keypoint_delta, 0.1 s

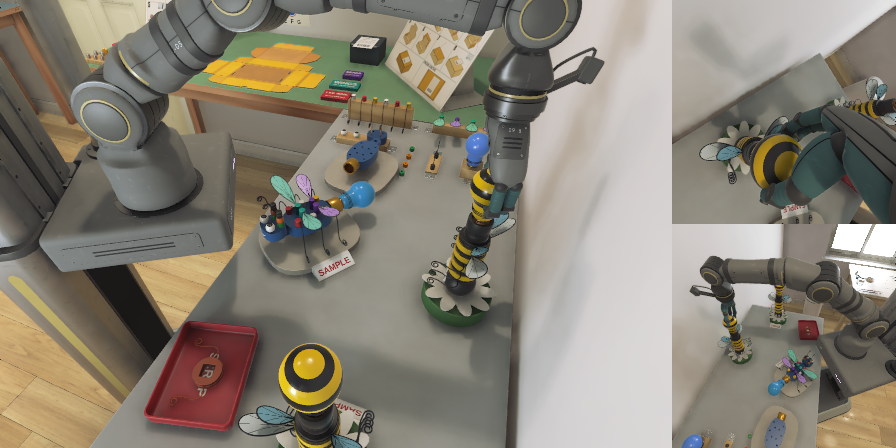R 211 328 407, 10 88 47, -17 48 -86, 49, tips 5 7 104, 21 68 105, 6 70 105. Base. Camera 594, -1 70 72, 100 2 0

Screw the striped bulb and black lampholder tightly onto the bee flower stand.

R485505506536507473517493507t513530495i498489499m499487498 B500500500
